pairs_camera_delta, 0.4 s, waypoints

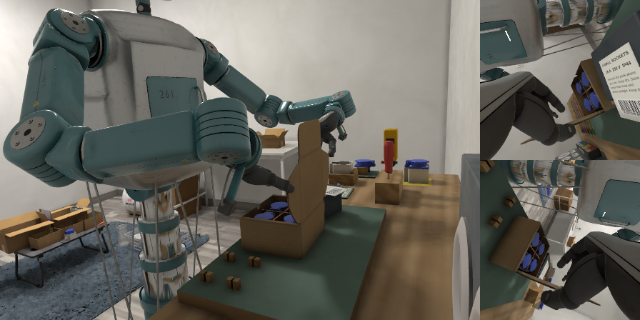R 67 45 596, 76 40 51, -51 -11 85, 30, tips 15 15 124, 15 78 125, 6 43 74. L 219 -17 858, 5 68 -73, 100 -7 0, 14, tips 15 -27 124, 15 -67 125, 6 -43 74. Base. Camera 1139, -8 -98 -18

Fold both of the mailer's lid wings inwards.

R: position x=+5 y=+3 z=+4 rotation rx=-0.1 ry=+0.0 rz=+0.0 grip=-8 thumb thumb_x=+0 thumb_y=+5 thumb_z=+0 index index_x=+0 index_y=-5 index_z=+0 middle middle_x=+0 middle_y=+0 middle_z=-1 | L: position x=+1 y=+13 z=-14 rotation rx=+0.0 ry=+0.0 rz=-0.3 grip=-5 thumb thumb_x=+0 thumb_y=-4 thumb_z=+0 index index_x=+0 index_y=+3 index_z=+0 middle middle_x=+0 middle_y=+0 middle_z=+0
